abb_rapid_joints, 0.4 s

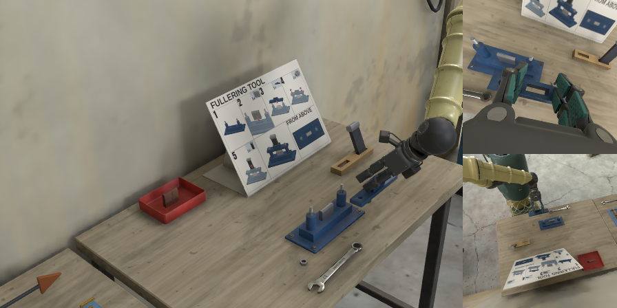R joints 140 18 63 133 -96 -76 -55, 569 25 140, 65 -17 -74, -25 -97 0, 56. Torso joints 455. Base. Camera 223 1330 988, 44 -74 -50, -87 -48 -5
MoveAbsJ [140.1,17.6,63.4,132.5,-95.7,-75.6,-55.5], vmax, fine, tool0;
g_MoveTo 55.5;
Set_torso [455.3];
Set_base [0.0,0.0,0.0];

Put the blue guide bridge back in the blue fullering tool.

MoveAbsJ [137.3,13.3,63.2,121.7,-95.4,-74.6,-61.2], vmax, fine, tool0;
g_MoveTo 40.3;
Set_base [-0.1,0.0,0.0];
